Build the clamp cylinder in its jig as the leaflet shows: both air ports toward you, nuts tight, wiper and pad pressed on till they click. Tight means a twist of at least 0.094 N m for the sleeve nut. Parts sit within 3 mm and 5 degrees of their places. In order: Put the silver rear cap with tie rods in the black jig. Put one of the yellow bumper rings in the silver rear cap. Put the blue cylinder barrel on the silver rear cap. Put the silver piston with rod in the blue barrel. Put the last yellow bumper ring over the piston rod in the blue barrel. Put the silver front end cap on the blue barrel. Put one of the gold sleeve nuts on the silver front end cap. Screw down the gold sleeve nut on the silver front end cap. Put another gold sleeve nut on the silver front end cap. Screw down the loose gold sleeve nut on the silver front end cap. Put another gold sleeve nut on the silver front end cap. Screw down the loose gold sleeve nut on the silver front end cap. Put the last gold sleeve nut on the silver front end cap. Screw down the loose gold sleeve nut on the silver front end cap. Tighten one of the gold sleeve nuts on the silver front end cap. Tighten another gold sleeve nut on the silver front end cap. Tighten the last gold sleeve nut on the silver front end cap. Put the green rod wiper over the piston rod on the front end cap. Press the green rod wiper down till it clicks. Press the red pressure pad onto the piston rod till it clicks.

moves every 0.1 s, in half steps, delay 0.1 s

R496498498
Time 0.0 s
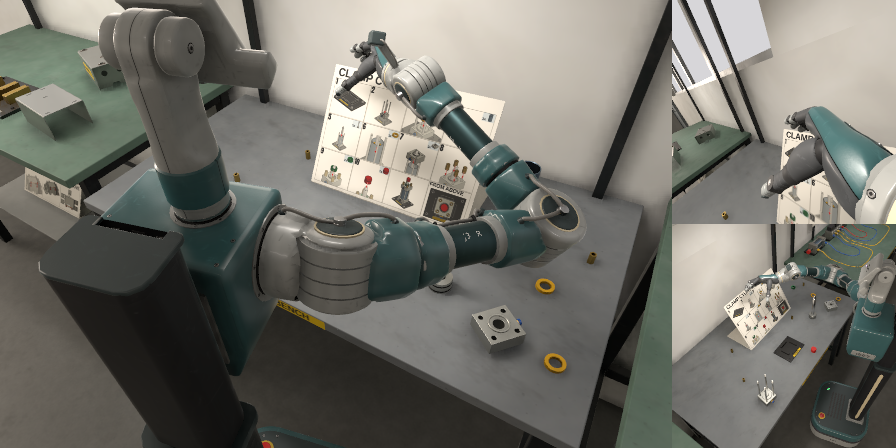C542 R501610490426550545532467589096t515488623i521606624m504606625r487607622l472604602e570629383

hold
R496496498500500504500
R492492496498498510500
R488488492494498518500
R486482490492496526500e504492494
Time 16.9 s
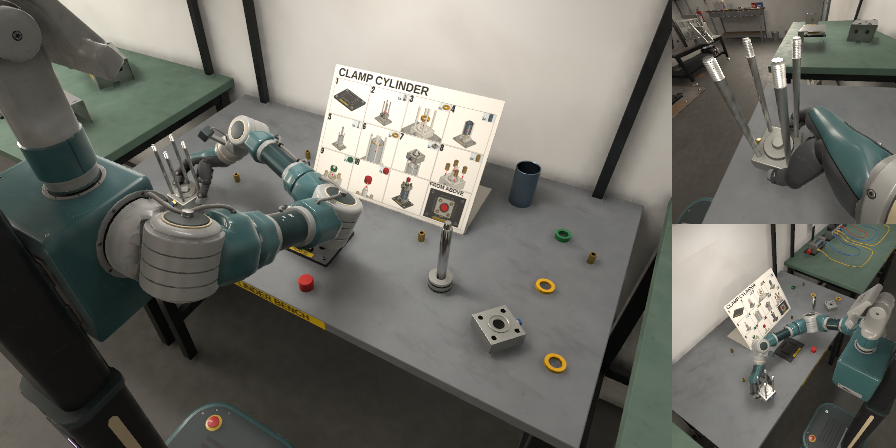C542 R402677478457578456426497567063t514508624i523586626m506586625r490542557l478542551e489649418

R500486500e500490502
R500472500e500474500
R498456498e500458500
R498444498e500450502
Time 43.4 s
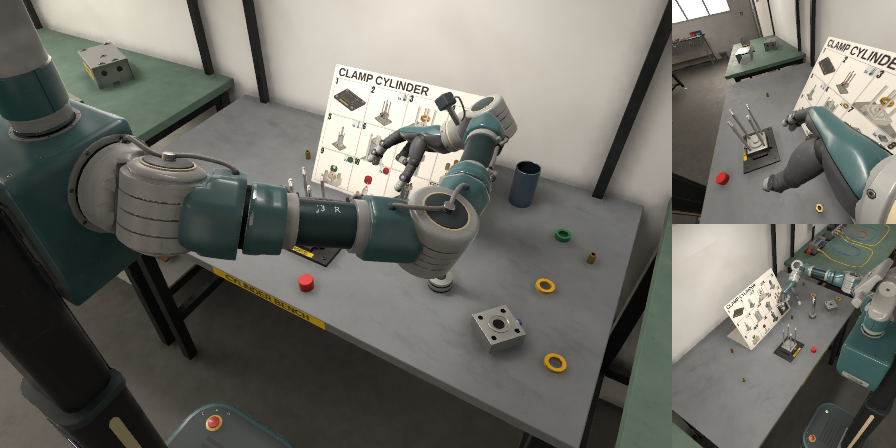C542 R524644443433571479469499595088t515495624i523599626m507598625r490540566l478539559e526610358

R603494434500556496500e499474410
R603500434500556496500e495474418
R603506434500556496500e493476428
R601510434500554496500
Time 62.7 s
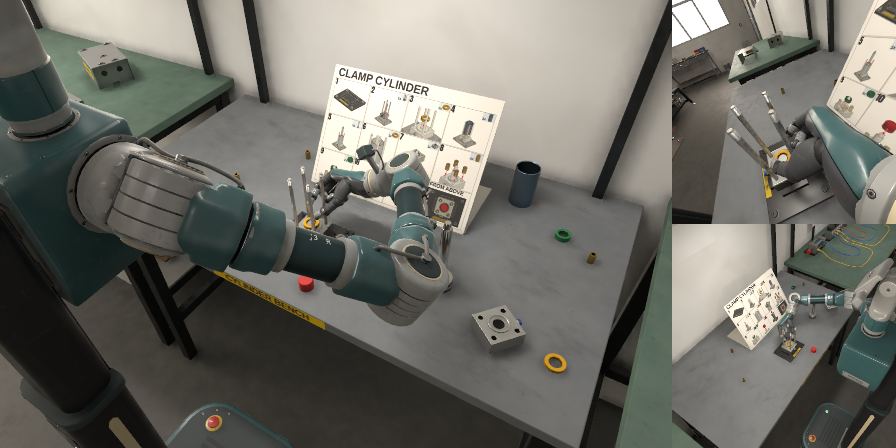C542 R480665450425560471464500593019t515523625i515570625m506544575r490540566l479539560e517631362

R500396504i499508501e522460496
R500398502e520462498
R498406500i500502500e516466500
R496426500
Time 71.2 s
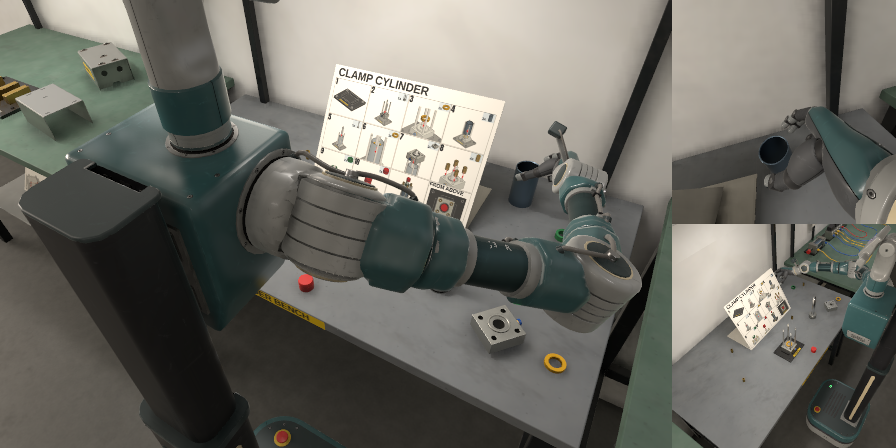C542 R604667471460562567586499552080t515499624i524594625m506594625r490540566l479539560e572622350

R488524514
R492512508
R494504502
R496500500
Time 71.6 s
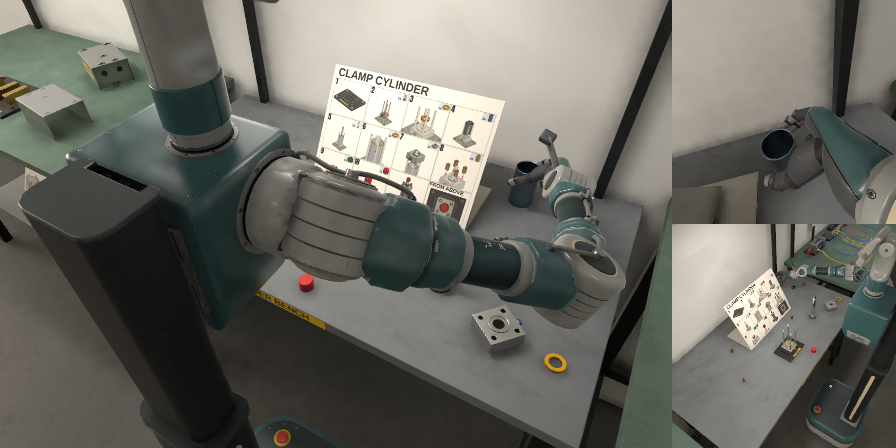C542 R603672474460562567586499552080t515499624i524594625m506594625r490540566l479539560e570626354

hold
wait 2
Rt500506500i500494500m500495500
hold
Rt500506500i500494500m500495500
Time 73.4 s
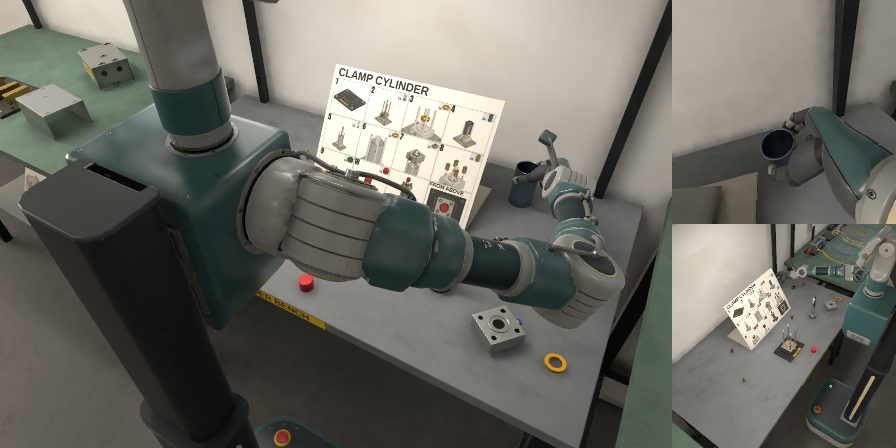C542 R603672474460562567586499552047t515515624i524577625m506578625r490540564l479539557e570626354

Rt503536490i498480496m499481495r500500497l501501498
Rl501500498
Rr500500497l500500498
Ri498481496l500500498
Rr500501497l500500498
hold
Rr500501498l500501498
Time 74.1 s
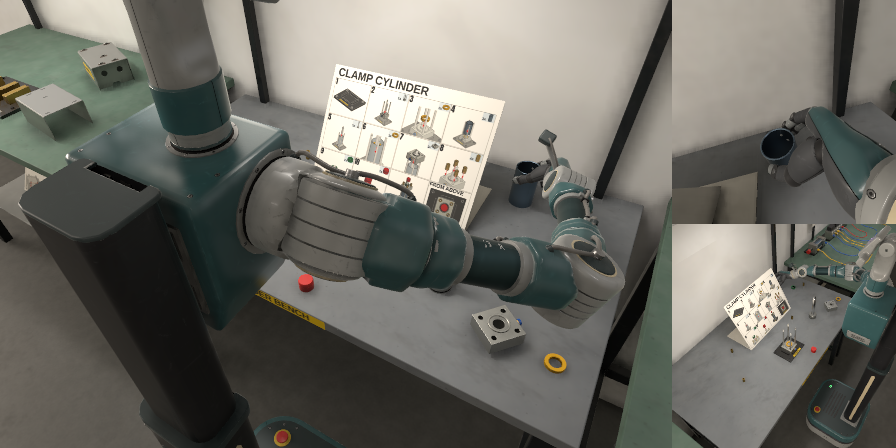C542 R603672474460562567586499552047t515515624i524577625m506578625r490541557l479540552e570626354

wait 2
R496494498m500482495r499501499l500501499
R496488498
R496474500
R494456500r500502499
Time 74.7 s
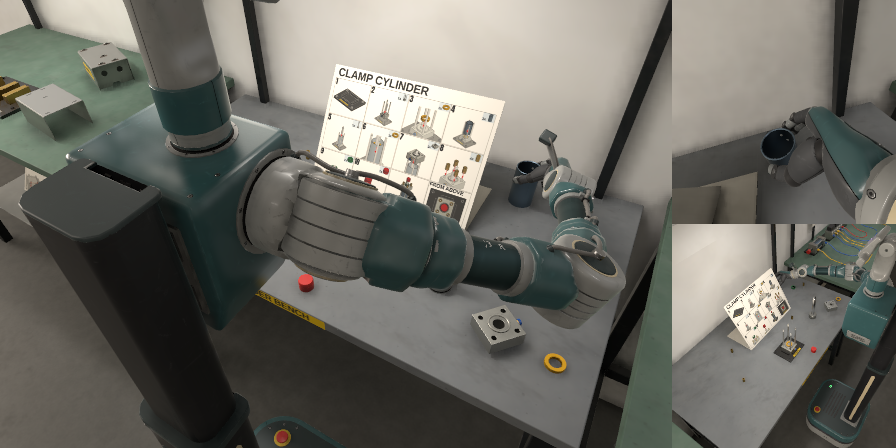C542 R603672474460562567586499552047t515515624i524577625m506578625r490542556l478541551e570625354

R496448500
R496454498
R496468500
R494484500
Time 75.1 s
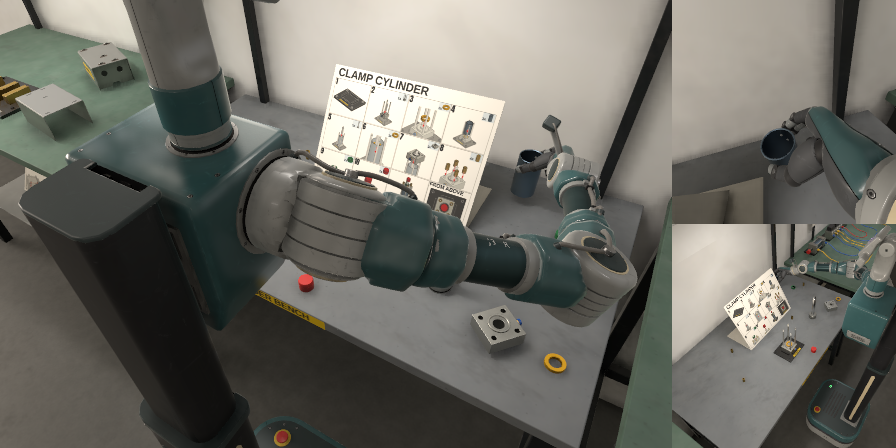C542 R603663474460562567586499552047t515515624i524577625m506578625r490543556l478542551e572621352

hold
hold
R496496498e502492502
R496490498e502488502
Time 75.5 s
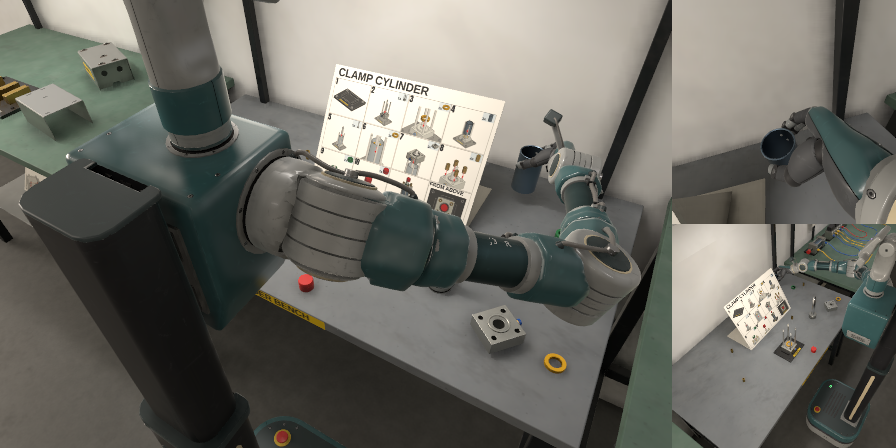C542 R603662474460562567586499552047t515515624i524577625m506578625r490543556l478542551e572621352

R496480498e502480504
R496468500e500472504
R496456500e500462504
R496446498e500456502
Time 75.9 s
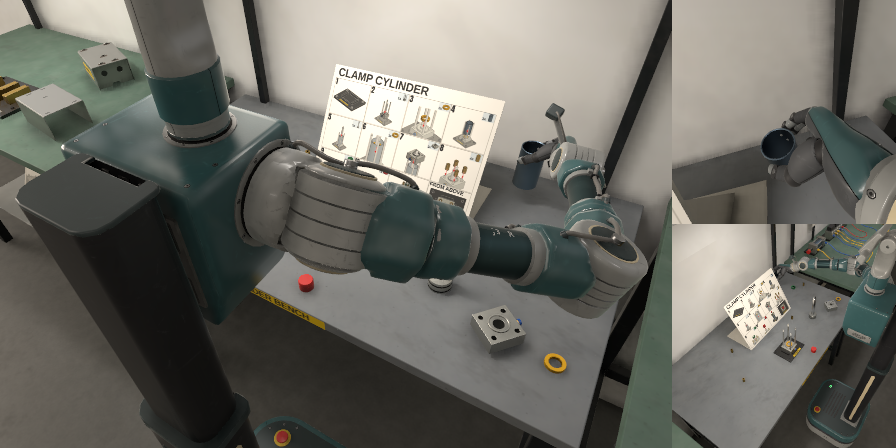C542 R603656474460562567586499552047t515515624i524577625m506578625r490543556l478542551e572615352

R494440498e500452500
R494444498e500452502
R494448500e500452504
R496452500e500454504
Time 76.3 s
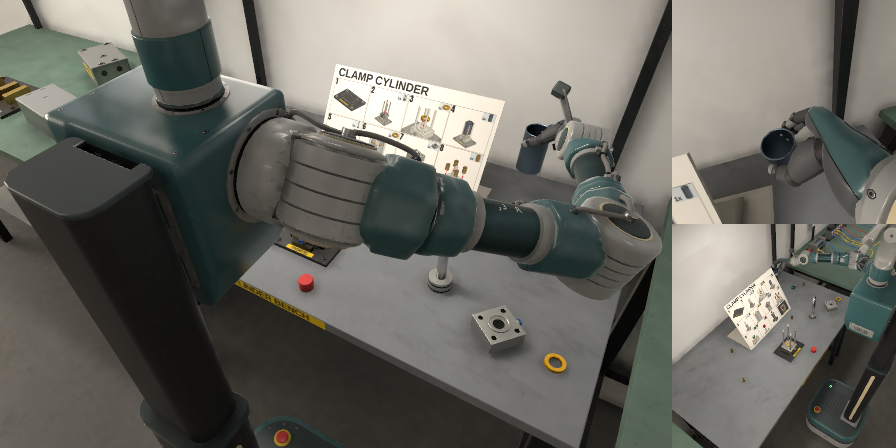C542 R603646474460562567586499552047t515515624i524577625m506578625r490543556l478542551e572608351

R496450500e500456504
R496456498e500458502
R496458498e498460502
R496454498t502537490e500458502
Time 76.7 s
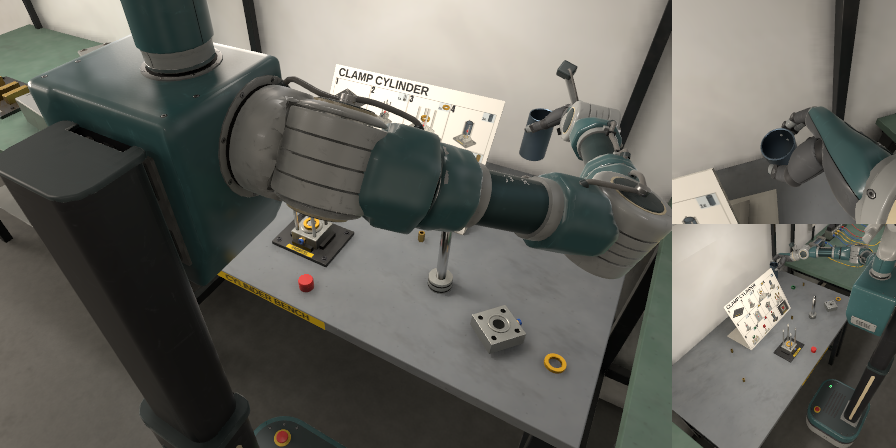C542 R603638474460562567586499552047t515515624i524577625m506578625r490543556l478542551e573598352

R494452500e500458504
R494454500e500458504
R494456498e498460504
R496454498e498456504
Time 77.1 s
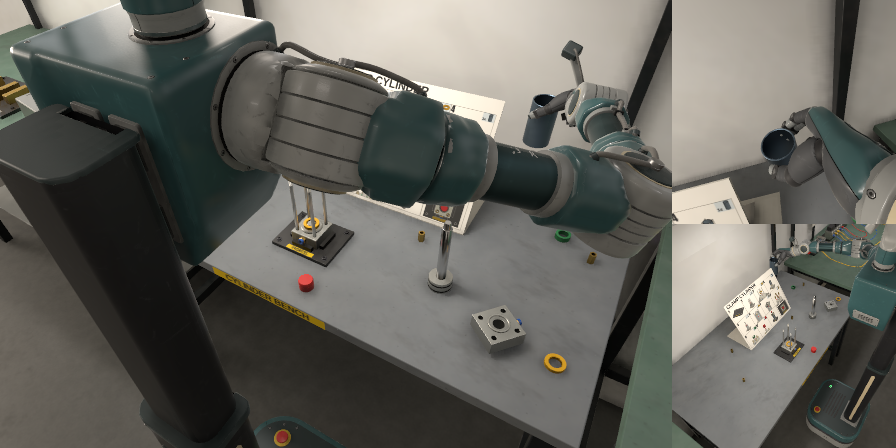C542 R603629474460562567586499552047t514515624i524577625m506578625r490543556l478542551e573590352

R496448498e500454504
R494450500e500454504
R494456500e498458504
R494470498e496464506
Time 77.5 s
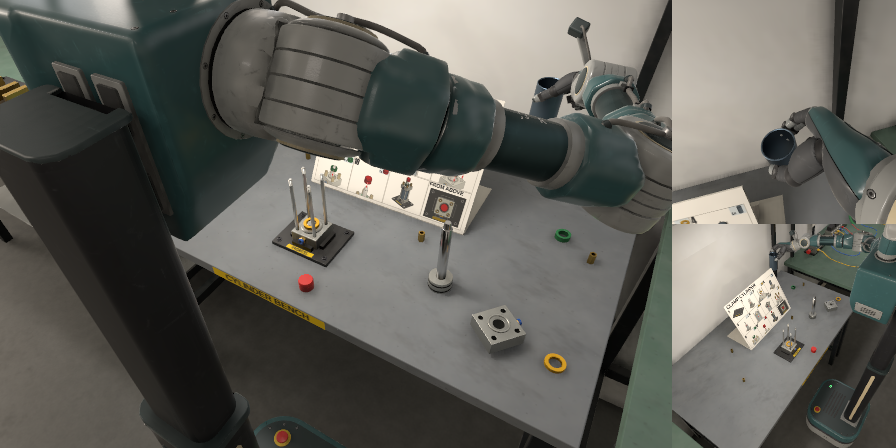C542 R603619474460562567586499552047t514515624i524577625m506578625r490543556l478542551e572580351

R496482498
hold
hold
Rt504537489
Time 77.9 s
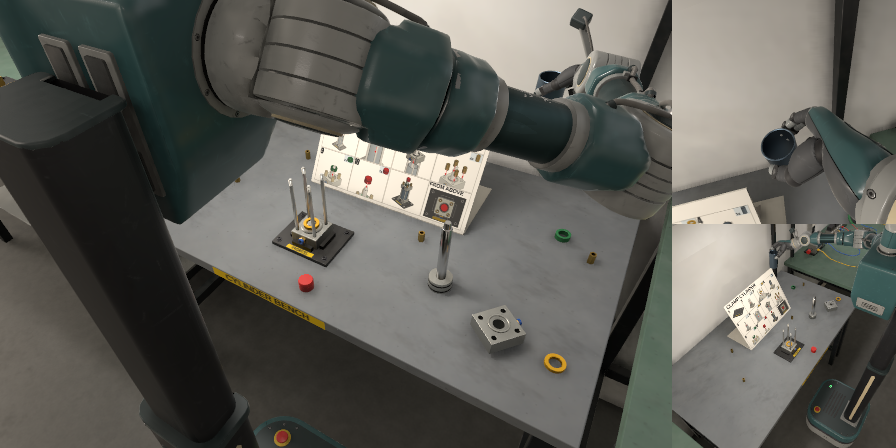C542 R603617474460562567586499552047t514515624i524577625m506578625r490543556l478542551e572575352

hold
hold
R492482498
R490466498500498500500
R484440498500494500500
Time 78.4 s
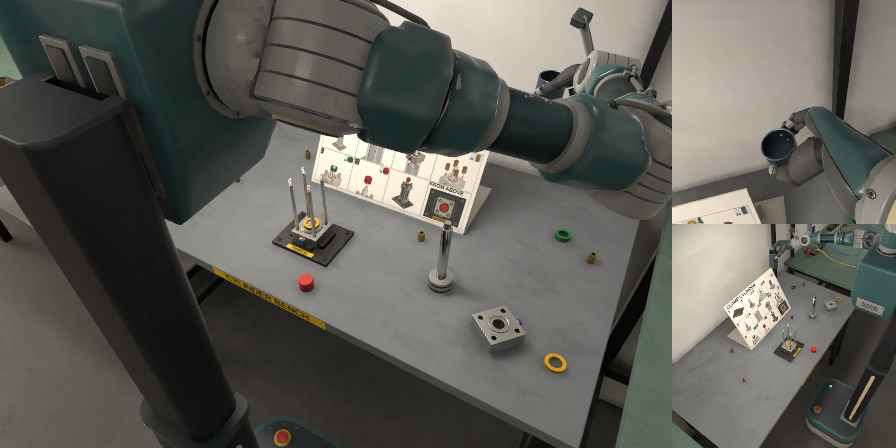C542 R603616474460562567586499552047t514515624i524577625m506578625r490543556l478542551e572575352

R474422496498490500500
R458402493500482500500
R444394491500476500500
R430398489500466500500
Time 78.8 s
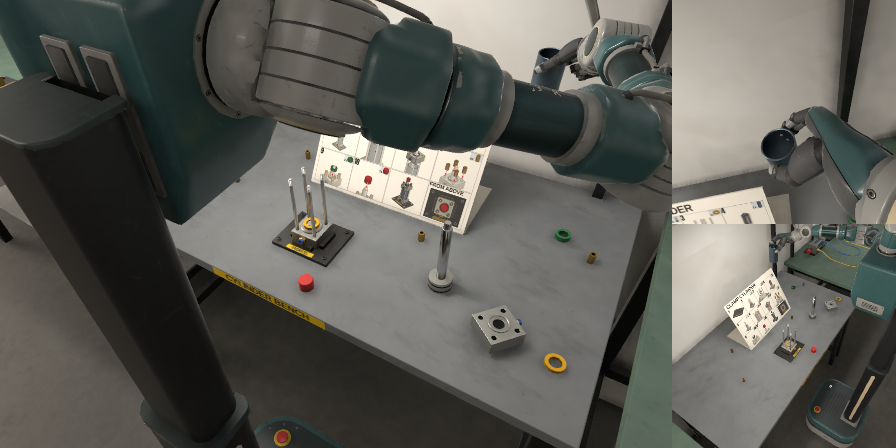C542 R597599473454562563581499559047t514515624i524577625m506578625r490543556l478542551e575568348

R416408489500460500500
R404422486500454500500t505537490
R394432486500452500500e504486506
R388444484500448500500e504488516
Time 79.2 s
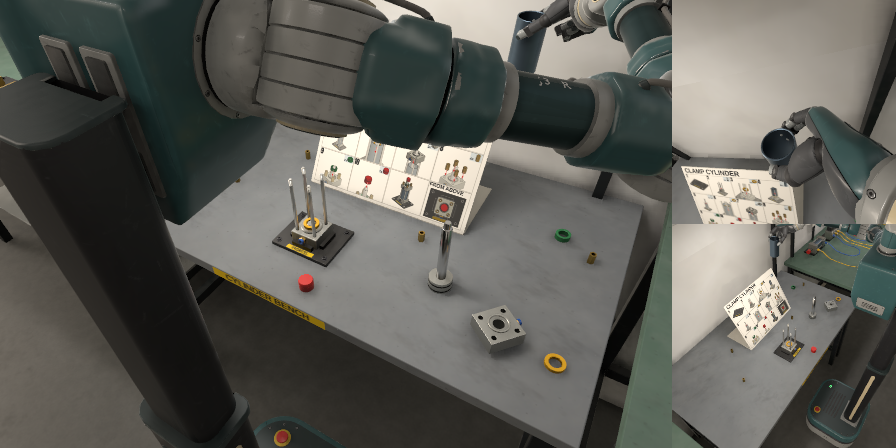C542 R580582470439563548561499579047t515515624i524577625m506578625r490543556l478542551e576565347

R382454484500446500500
R378466484500442500500
R376476484500442500500
R374486484500442500500
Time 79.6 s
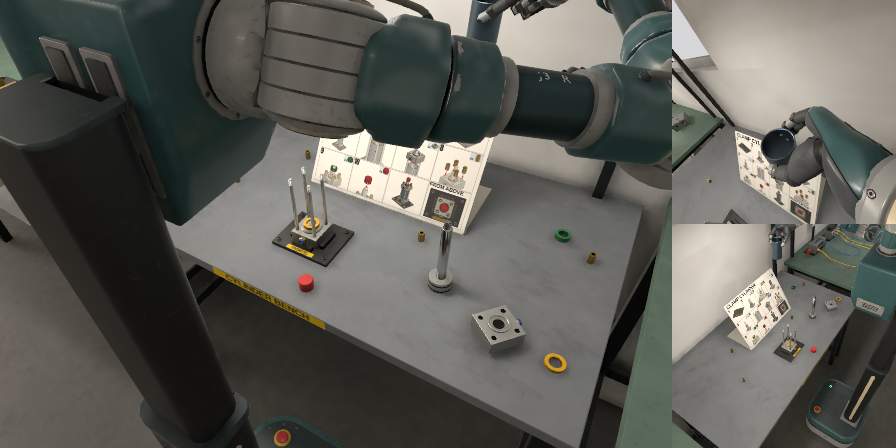C542 R560575466428564526533499594047t516515624i524577625m506578625r490543556l478542551e576564350

R372494484500442500500
R370502482500442500500
R370512484500442500500
R372522482500442500500e479518566
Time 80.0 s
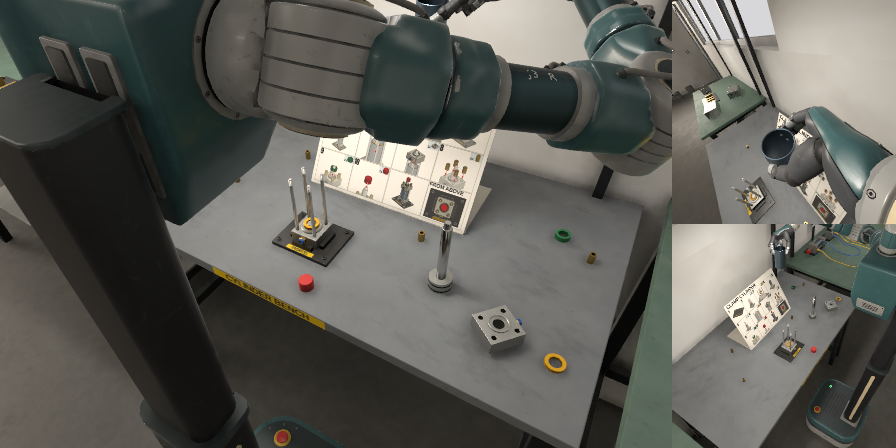C542 R532574460424564492489499599047t516515625i524577625m506578625r490543556l478542551e573568363

R374530484500444500500
R378538482500446500500
R382548482500448500500
R388558482500450500500
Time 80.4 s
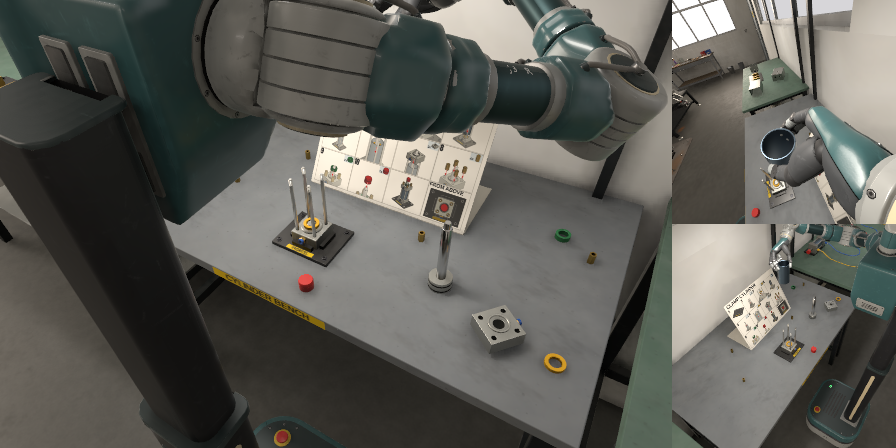C542 R510579457431565467456499590047t516515624i524577625m506578625r490543556l478542551e569572373

R394568484500454500500
R402582486500458498500
R414592487500464498500e449538547
R428600489500470500500e451538537
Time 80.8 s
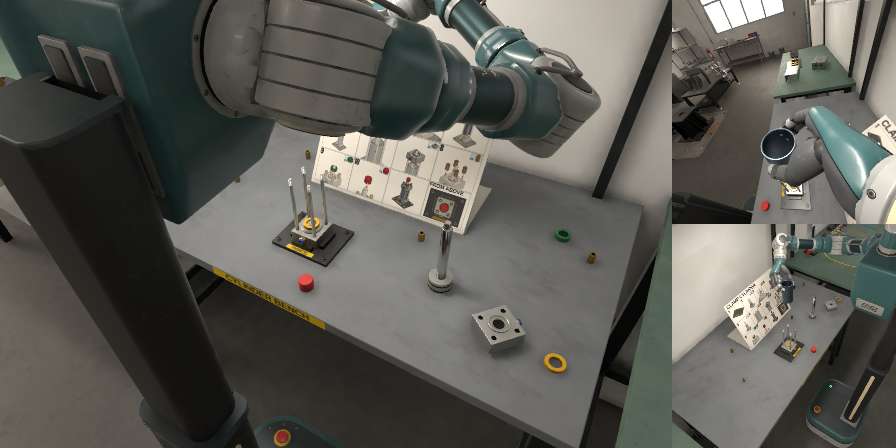C542 R488596452448565445427499568047t516515625i524577625m506578625r490543556l478542551e556582388

R442606489500476500500e454540527
R458602491502482500500e458540517
R472592494502488498500e464534509
R484566496e476522506
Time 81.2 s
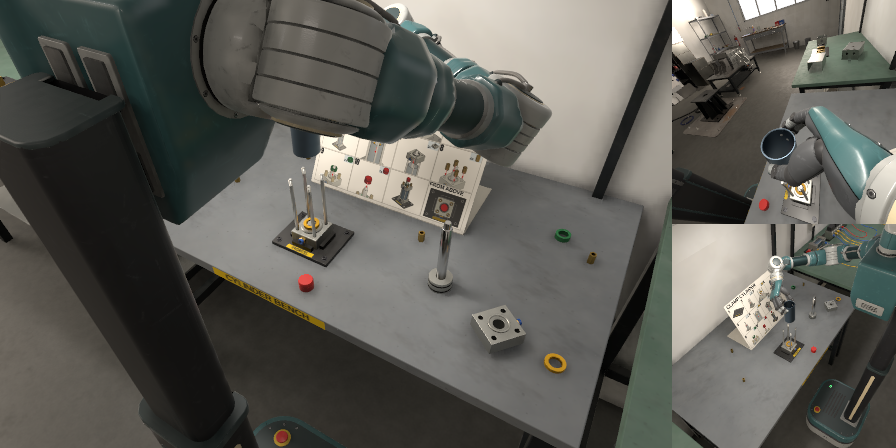C542 R479614450456565438418499557047t516515625i524577625m506578625r490543556l478542551e549588392

R490544498500498500500
R494520500
hold
R496498500502500498500
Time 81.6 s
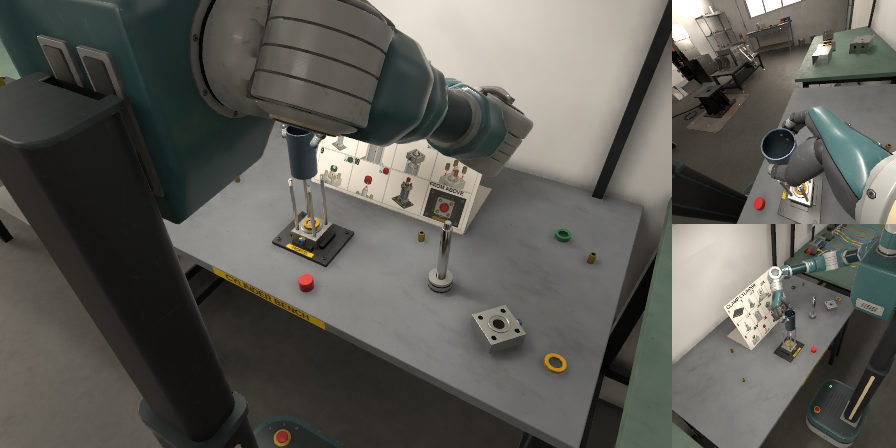C542 R477625450458565436416499554047t516515625i524577625m506578625r490543556l478542551e545592392

hold
Rt503537489
R498500500
R498504500502500498500
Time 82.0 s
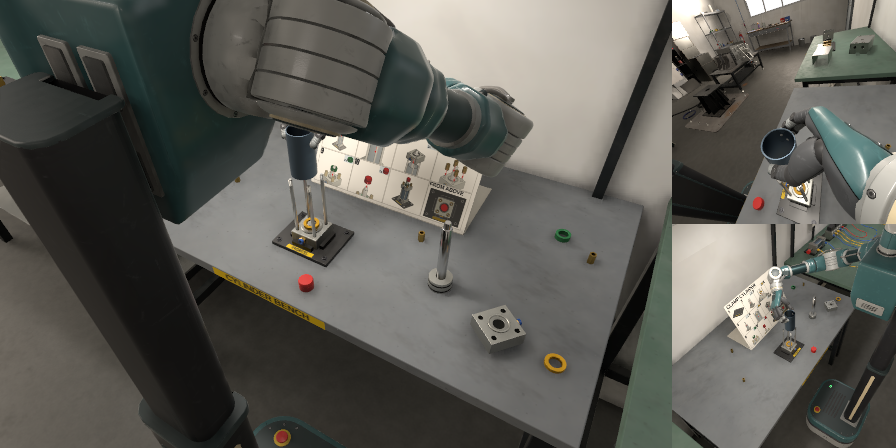C542 R477624450458565437416499554047t516515624i524577625m506578625r490543556l478542551e546591392

R498508498
R496512498504500498500
R496514498504500498500
R496516498
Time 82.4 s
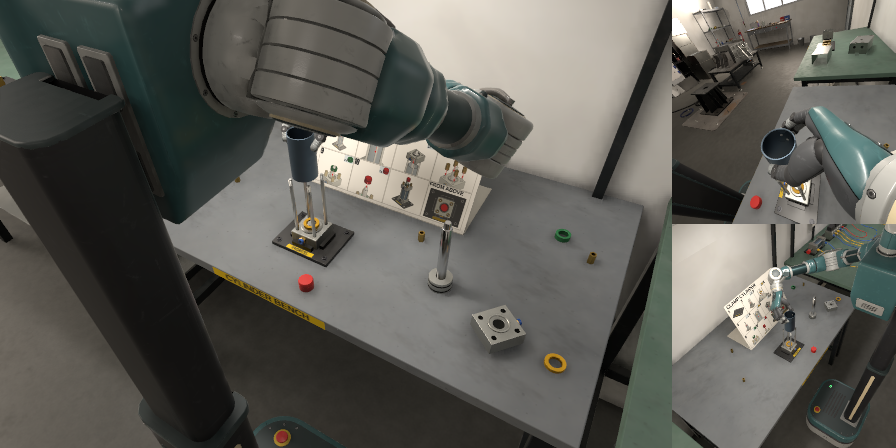C542 R477626450459567438416498554047t516515624i524577625m506578625r490543556l478542551e546592392

R498514500
R498510500
hold
R496502498
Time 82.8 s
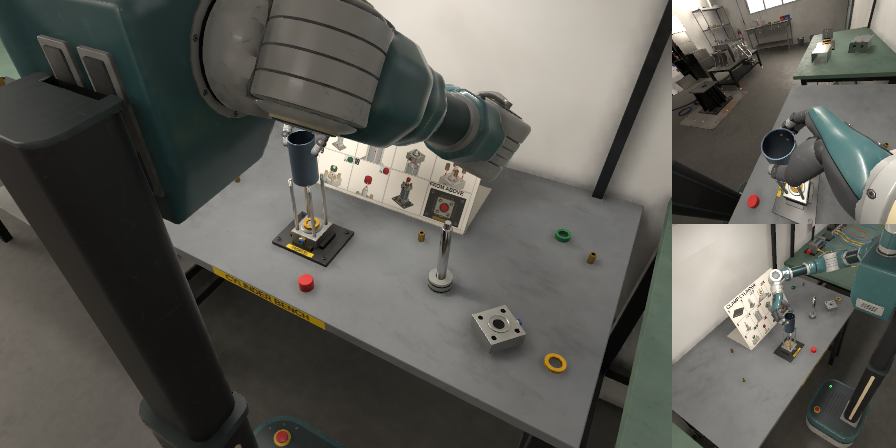C542 R477629450459567439416498554047t516515624i524577625m506578625r490543556l478542551e545593392

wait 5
R498500500
hold
hold
hold
R498514498t502537489
R498532498
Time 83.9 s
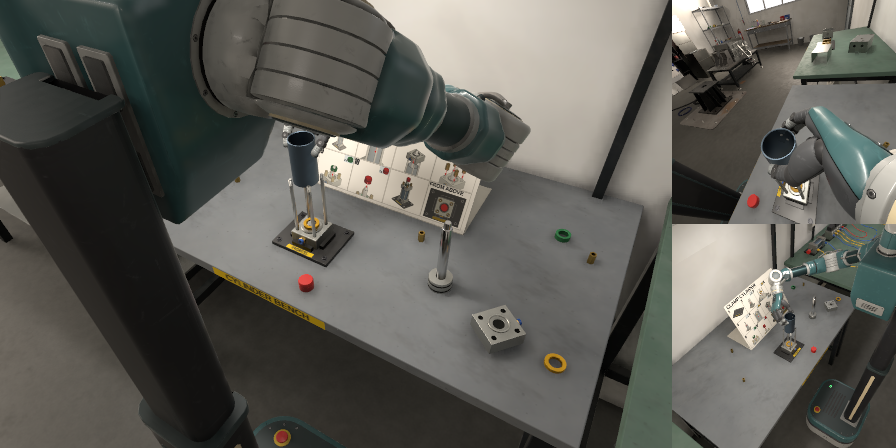C542 R477630450459568439416498554047t515515624i524577625m506578625r490543556l478542551e545593392

R498560498
R498580500
R498594500
R496594500e464522511
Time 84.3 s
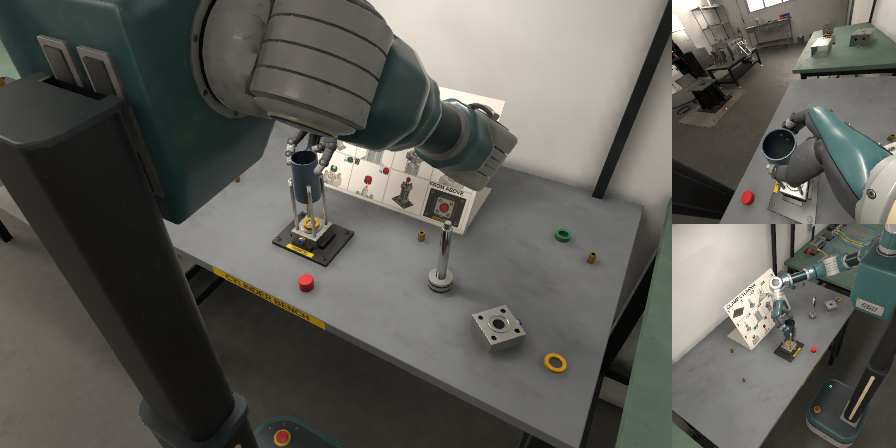C542 R477645450459567438416498554047t515515624i524577625m506578625r490543556l478542551e539598392

R498586500e464518513
R498574500e464514513
R498552498
R498534498
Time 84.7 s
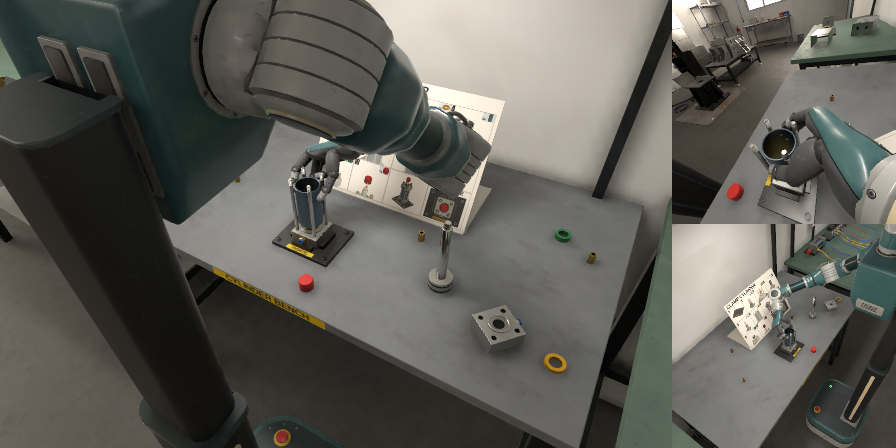C542 R477659450459567438416498554047t515515624i524577625m506578625r490543556l478542551e534601394

R498518500
R498510500
hold
hold
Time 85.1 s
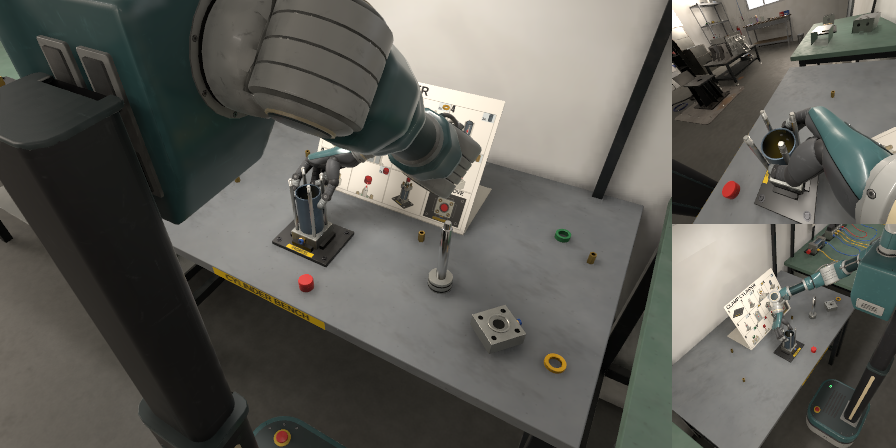C542 R477663450459567439416498554047t516515624i524577625m507578625r490543556l478542551e531602395

R498504500t502528493i499486497m499486496
Rt500510499i499495499m500495499
Rt499500500i500501500m500501500
Rt499499500i500501500
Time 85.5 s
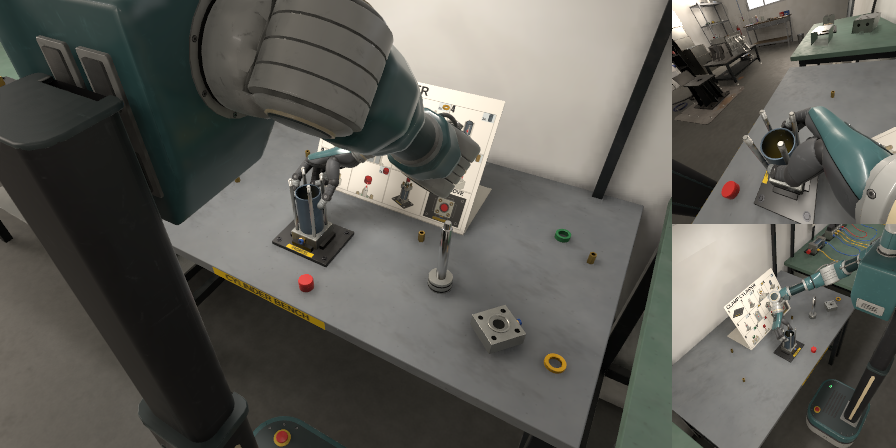C542 R477663450459567439416498554050t517513625i524578625m507578625r490543556l478542551e530602395

Rt499499500i500502500m500502500
R498500498t499499500i500502500m500502500
Rt499495499i499505500m500506500r500499501l500499501
Rt499491499i499510500m500510500r500499502
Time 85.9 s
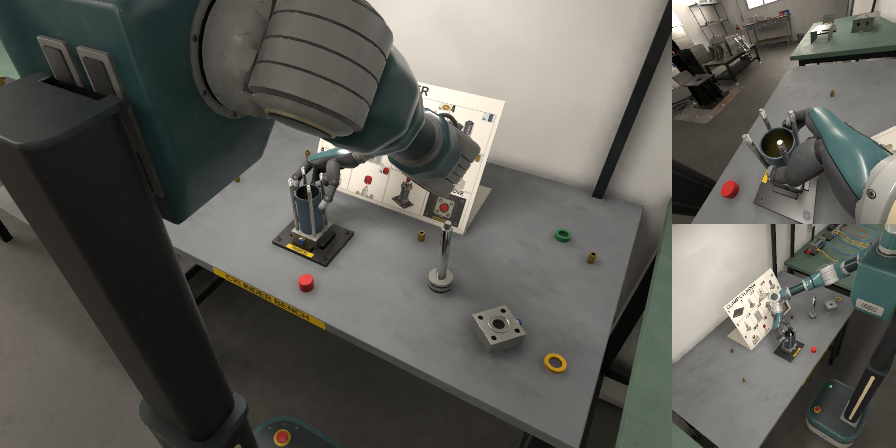C542 R477663450459567439416498554054t516512625i524580625m507581625r490543556l478542551e530602395

Rt500489500i500512500m500512500r500498506l501498505
Rt500493500i500508500m500507500r500499504l501499504
Ri500503500r500499507
Rr500499505l500500502
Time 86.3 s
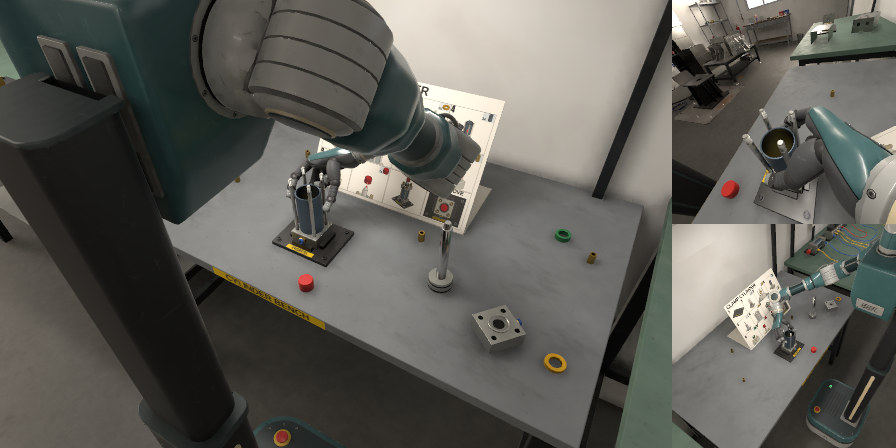C542 R477663450459567439416498554076t515501624i524592625m507592626r490541562l479540555e530602395

Rr500499503
R500496502r500500502l500500502
R502490506
R506478514l500500502
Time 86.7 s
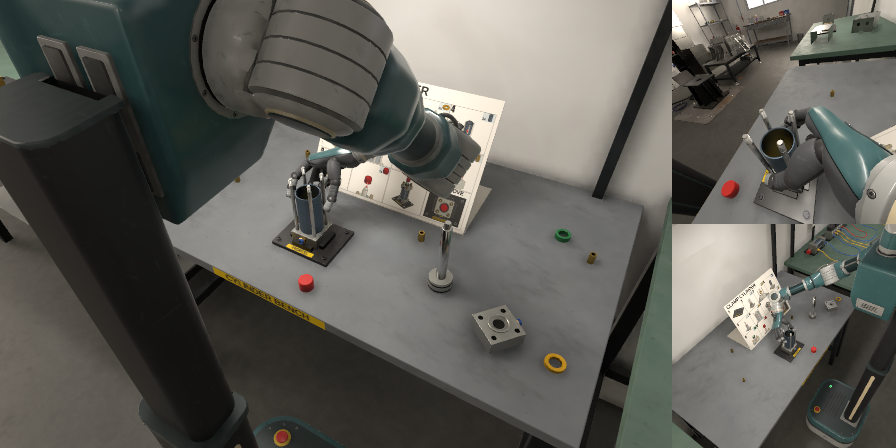C542 R478663451459567439416498554077t515501624i524592625m507592626r490540566l478540558e531602395

R512466522
R519450532
R525438538l501500501
R533430537
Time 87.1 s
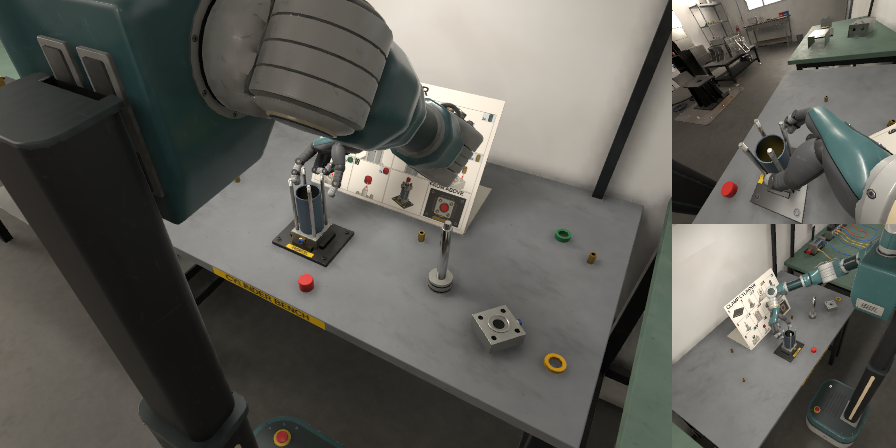C542 R481654457459568439416498554077t515501624i524592625m507592626r490540566l478539559e532597399

R544432525500502500500
R556442501500506500500e548472487
R568456479500508500500
R581472453500508498500
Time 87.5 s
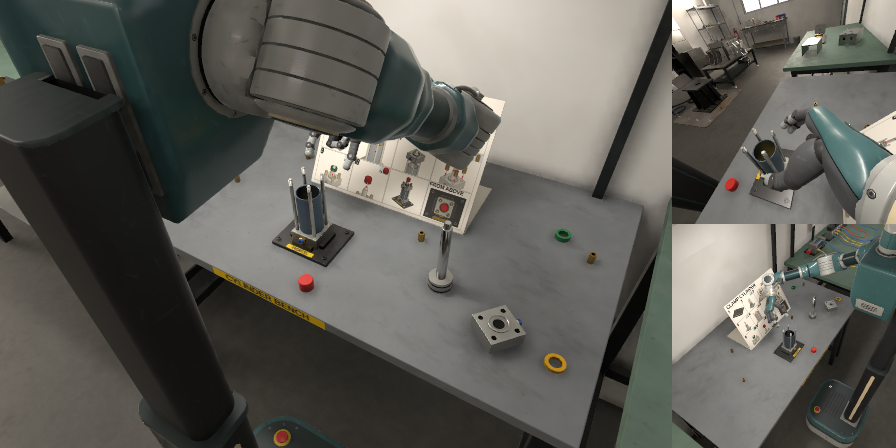C542 R490643459458568440418498557077t515501624i524592625m507592626r490540566l479539560e537593399

R589484439502510498500
R595494432502512498500
R595500430500512500500e559492419
R593502432500512500500
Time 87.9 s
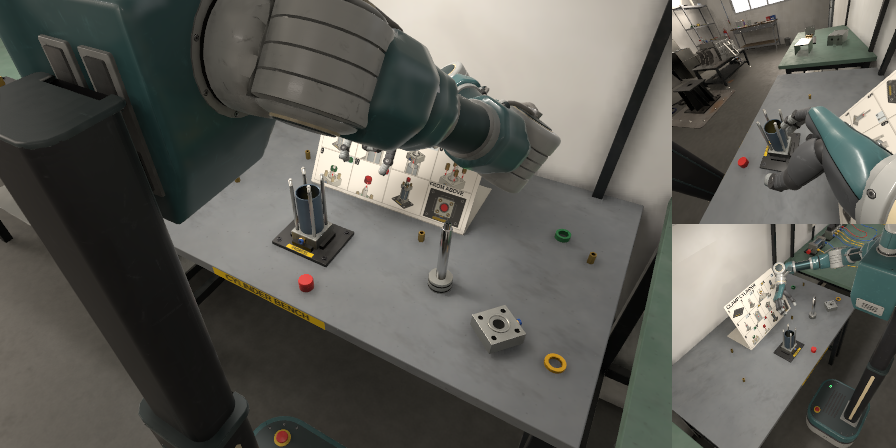C542 R509640448454569444422498563077t515501624i524592625m507592626r490540566l479539560e552592384

R593506432500512500500
R593508432500510498500
R595508430500510498500
R593512432500512498500e529484444
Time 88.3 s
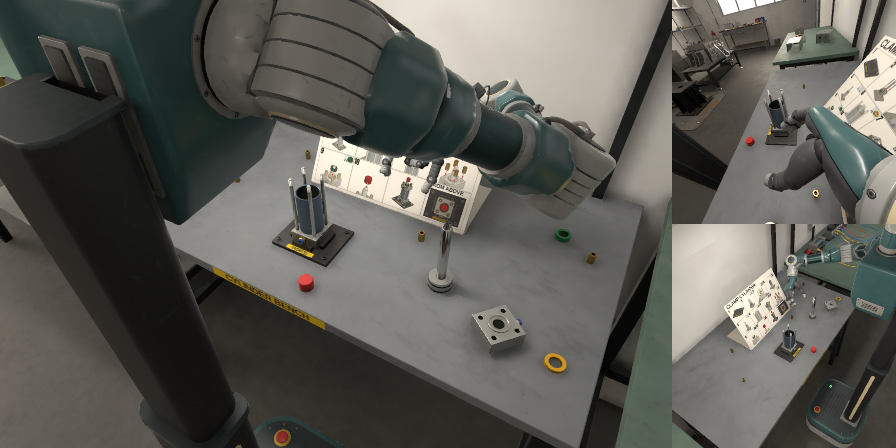C542 R529641434450570448427499568077t515501624i524592625m507592626r490540566l479539560e561590368

R591518433500512500500e523484450
R579522441500510500500
R563524453500506498500
R543520469500504498500
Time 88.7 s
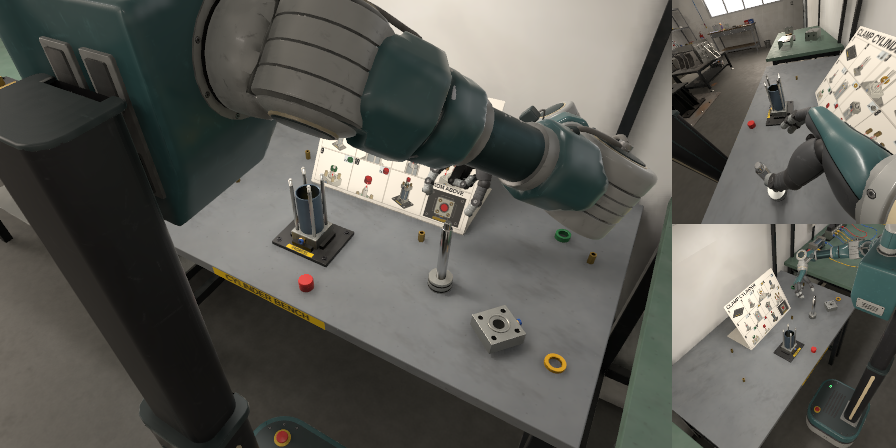C542 R547645422446570453433499574077t515501624i524592625m507592626r490540566l479539560e566587357

R524514480
R510508488
hold
hold
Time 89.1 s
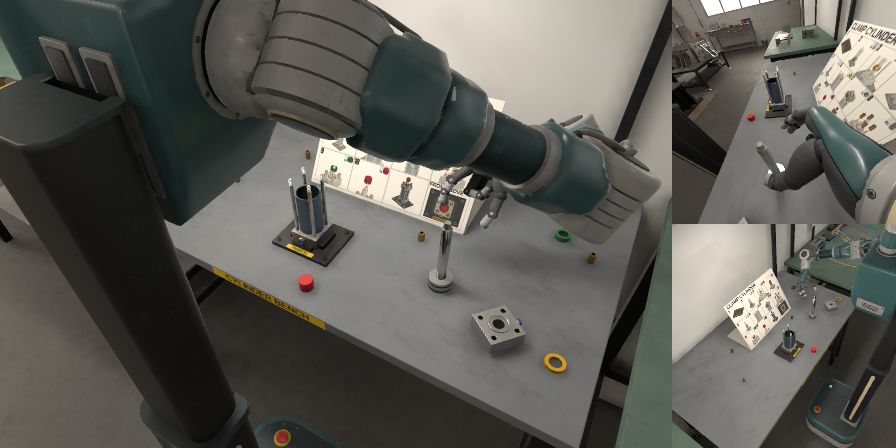C542 R552648418446570454434499575077t515501624i524592625m507592626r490540566l479539560e566587355

R496498500
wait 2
R490504496500502500500t500505501i500498500m500497500
R484510492t500511501i500492500m500492500
R476518482t500513500i500488500m500488500
R470524478t500510500i500488500m500488500
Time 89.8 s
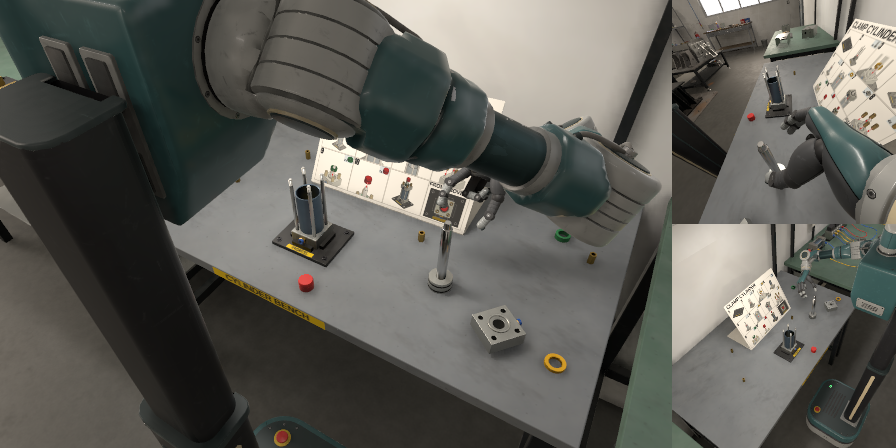C542 R550649418446570454434499575064t515508625i524587625m507587626r490540566l479539560e566588353

R468528475t500502500i500498500m500498500
R472524480t501514498i499493499m499493498r500500498l500500498
R482516486t500502500i500498500m500498500r500499500l500499500
R488508492t500507499i500494500m500493499r500500499l500500499
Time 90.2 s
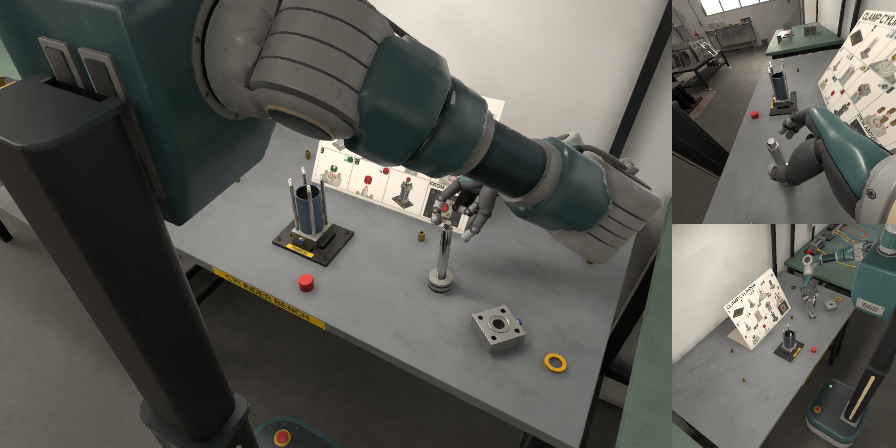C542 R546654414446570454434499575047t515517624i523579625m506579625r490540566l479539559e565590349

R494504496t499495501i501501501m500501501r500500501l500500501
Ri500501500
hold
R496498500m500501500
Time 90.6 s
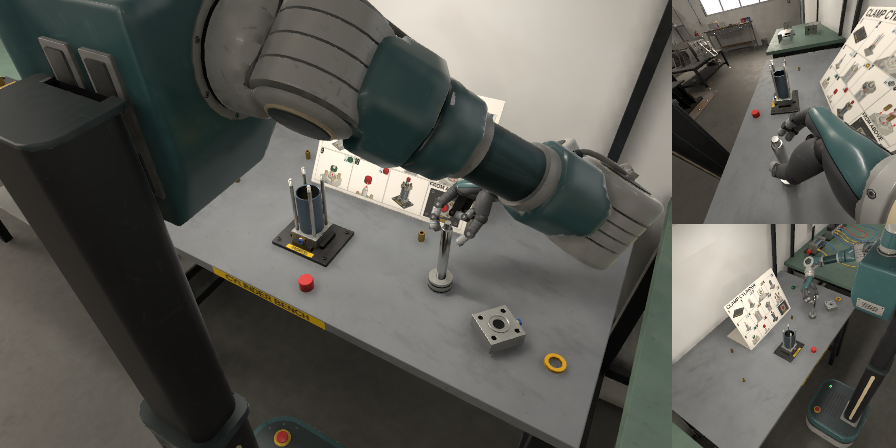C542 R545656412446570454434499575044t515518625i524576626m506576625r490540566l479539559e565590348

hold
Rt500507500i500495500m500495500
hold
Ri500495500m500495500
Rt500506500i500495500m500494500
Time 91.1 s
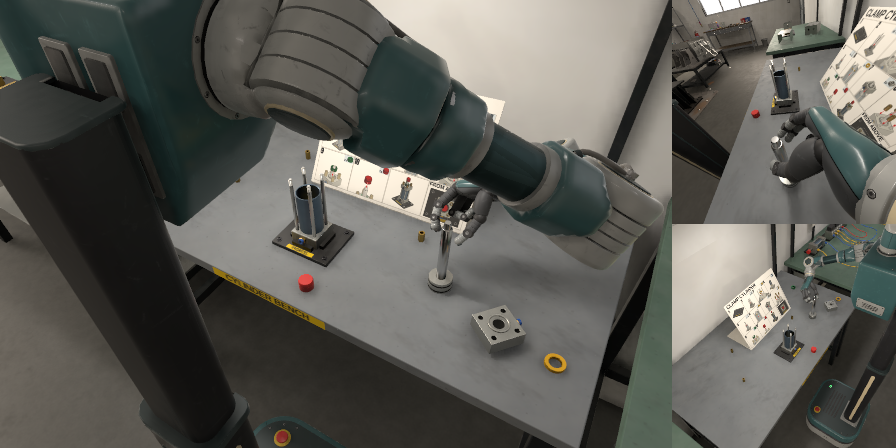C542 R544656413446570454434499575035t515522625i523572625m506573626r490540566l479539559e565590348

Rt500505500i500495500m500494500
Rt500506500i500495500m500494500
Rt500506500i500495500m500494500
Rt500506500i500495500m500494500
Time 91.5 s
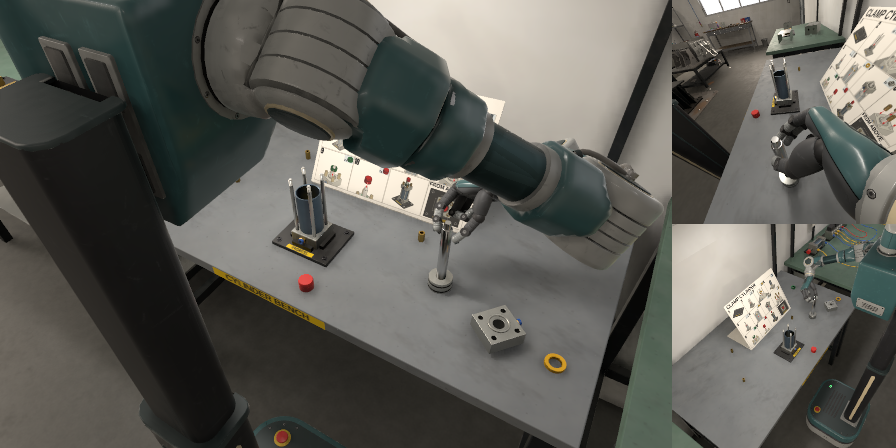C542 R544656412446570454434499575021t515529625i523566625m506565626r490540566l479539559e565590348

Rt500506500i500495500m500494500
Rt500501499i500495500m500494500
Rt500504499i500499500m500499499
Rt501514496i499495498m500495497r500500498l500500499
Rt502524492i499491496m499492495r500500497l501500497
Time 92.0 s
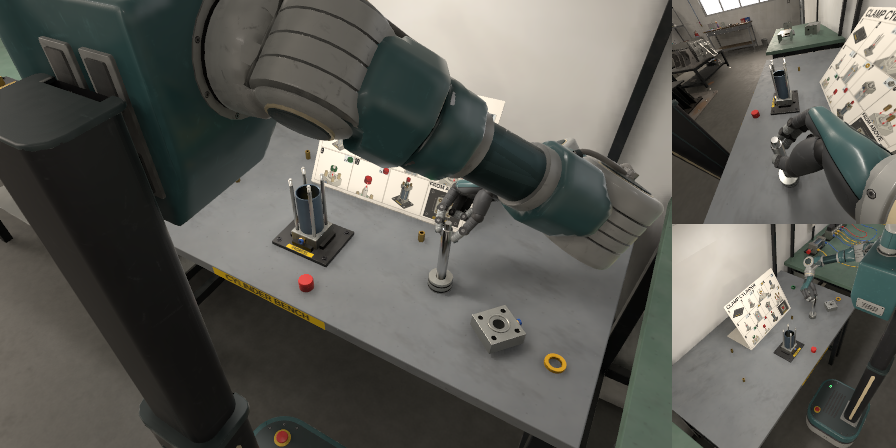C542 R544655413446570454434499575015t515531625i524562626m506560626r490540566l479539559e565590348

Rt503528489i498488496m499489495r500500497
Ri498488496m499488495r500500497l501501497
Rr500500497
Ri498487495m500488494r500500497l500500498
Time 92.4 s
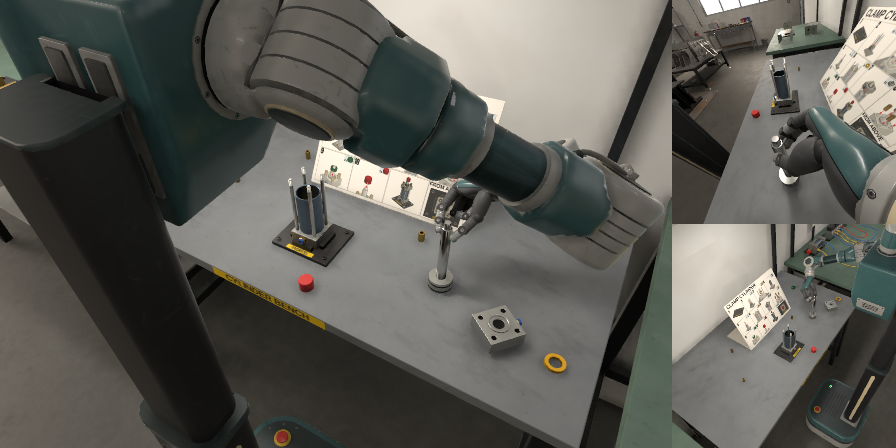C542 R545655412446570454434499575012t514534624i524562625m506560625r490540562l479540556e565590348

Rr500500497l500500498
hold
Rr500501497l500501498
hold
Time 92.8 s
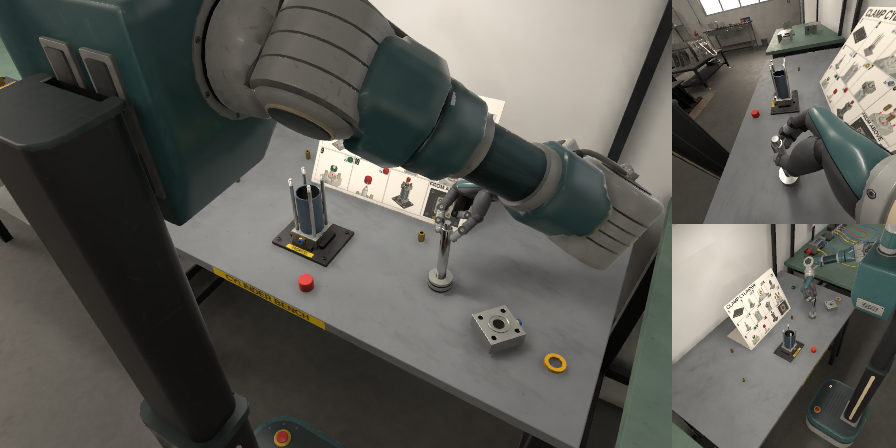C542 R545656413446570454434499575012t514534624i524562625m506560625r491540559l479540553e565590348

hold
R496494500r499501499l500501499
R496488500
R498476500
R498458500t505526490m499487494r500501499l500500499
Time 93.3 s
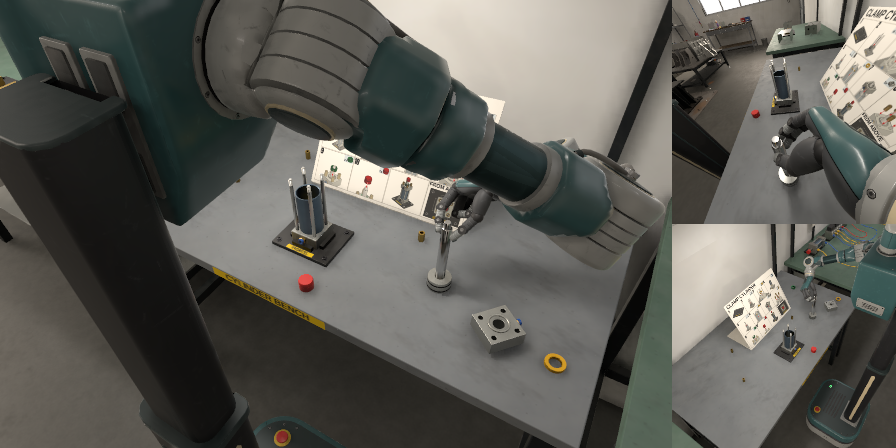C542 R544655412446570454434499575012t514534624i524561625m506560625r490541557l478542552e565590348

R498448500e516474488
R498450500
R498464500
hold
